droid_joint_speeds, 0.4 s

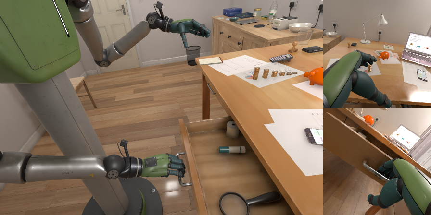R joints -13 7 -27 84 -10 -4 15, 414 -24 18, 41 25 -88, 81 34 47, 50, tips 15 15 125, 21 80 126, 4 79 125, -12 79 122, -28 82 109. L joints -18 25 33 126 49 -50 38, 464 404 375, 61 -49 -63, -76 -60 -26, 96, tips 15 12 123, 21 -106 124, 4 -106 125, -13 -107 122, -28 -104 102. Camera 551 -385 570, -30 77 -56, 95 27 -14

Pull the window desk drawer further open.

[-0.24, 0.06, 0.05, 0.16, -0.02, 0.07, -0.03, 0.51, 0.000, 0.000, 0.000, 0.000, -0.004, 0.001, 0.000, 0.000, 0.000, 0.000, 0.000, 0.000, 0.000, -0.004, 0.000, 0.00, 0.00, 0.00, 0.00, 0.00, 0.00, 0.00, 0.00, 0.000, 0.000, 0.000, 0.000, 0.000, 0.000, 0.000, 0.000, 0.000, 0.000, 0.000, 0.000, 0.000, 0.000, 0.000]
